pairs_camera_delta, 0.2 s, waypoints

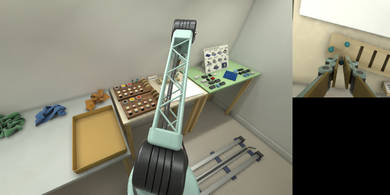R 307 -273 1287, -3 75 66, -90 27 -35, 12. Base. Camera 738, 0 -74 -67

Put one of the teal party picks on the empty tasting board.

position x=+0 y=-2 z=-1 grip=-2 | base forward=+0 left=+0 turn_left=+0.0
